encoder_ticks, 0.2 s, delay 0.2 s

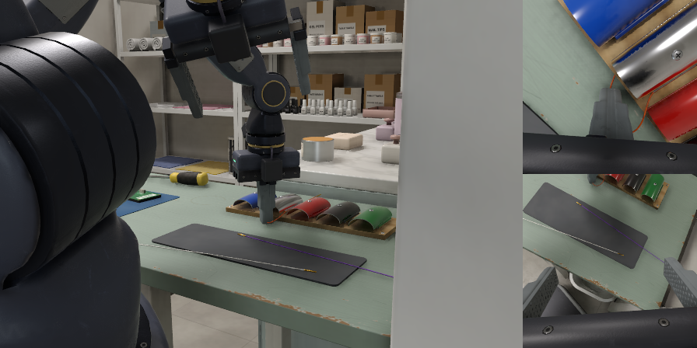R joints 53 -47 67 134 59 46 100, 324 -27 249, 50 38 -77, 77 -60 21, 110. L joints -6 47 -10 91 -22 43 86, 525 222 13, 3 4 -100, 94 -34 1, 0. Torso joints 535. Base. Camera 10 -495 279, 56 80 -21, 82 -58 -1
2654,1517,2807,3576,2719,2569,3189,110,1976,2580,1929,3083,1792,2536,3022,0,535,0,0,2048

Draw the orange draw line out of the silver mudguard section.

2649,1515,2802,3578,2718,2571,3189,110,2012,2558,1983,3121,1772,2537,2871,0,535,0,0,2048
